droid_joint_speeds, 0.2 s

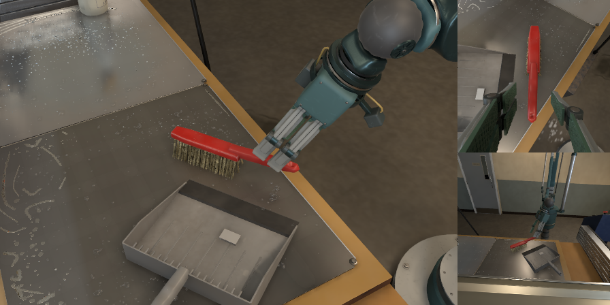R joints -38 25 150 -21 71 51, 665 358 123, 46 -8 -88, -17 -99 0, 70. Torso joints 179. Camera 561 1000 714, 22 -69 -69, -96 -30 -1

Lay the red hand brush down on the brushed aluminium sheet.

[-0.07, -0.46, -0.35, -0.01, 0.07, 0.06, 0.38, 0.000]
